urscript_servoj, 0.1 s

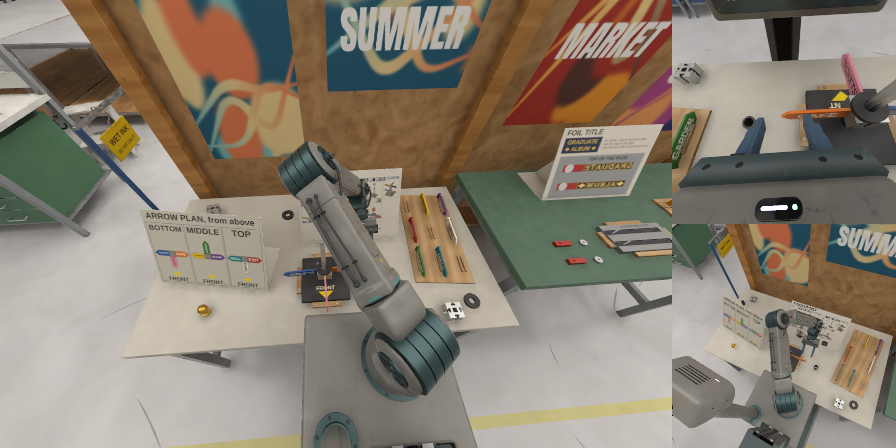R joints -35 62 -41 103 30 78 -30, 403 28 128, -72 -6 -69, -9 100 0, 54. Torso joints 591. Base. Camera -2 146 834, 60 -3 -80, -6 -100 0
servoj([-0.6145, 1.0822, -0.7211, 1.7993, 0.5185, 1.3696, -0.5176])
rq_move(130)
set_torso([0.591])
set_base([0.000, 0.000, 0.0000])

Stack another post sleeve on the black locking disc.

servoj([-0.4992, 1.1260, -0.7381, 1.8235, 0.5276, 1.3171, -0.5889])
rq_move(136)
set_torso([0.590])
